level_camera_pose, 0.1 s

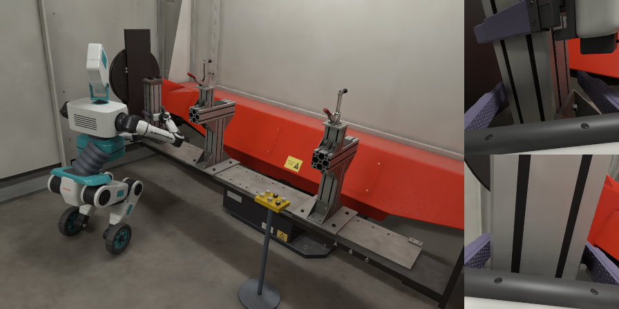R -559 822 2570, -63 0 78, 78 0 63, 128. L -541 914 2514, 23 -2 97, 97 0 -23, 128. Base. Camera 1043, 3 41 91, 100 -7 0
R360705892437500578578500563128 L365729878523498597597500477128 B500500500

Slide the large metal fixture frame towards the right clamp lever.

R370705897444498583583501556128 L372727877530497595595500470128
